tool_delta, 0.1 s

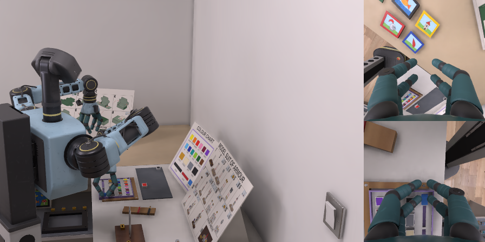R -288 900 1814, -1 94 -34, -97 -9 -21, 9, tips 19 -13 131, 19 12 131, -19 13 131, -19 -13 131. L -408 766 2208, 0 100 0, 63 0 78, 27, tips 19 22 131, 19 -22 131, -19 -21 131, -19 21 131. Base. Camera 931, 1 31 95, 100 -2 0

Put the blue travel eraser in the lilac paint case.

R499499499500500500499t500501500i500500500m500493498r500506498 L500500500500500500501t500500500i500501500m500500499r500500500 B500500500
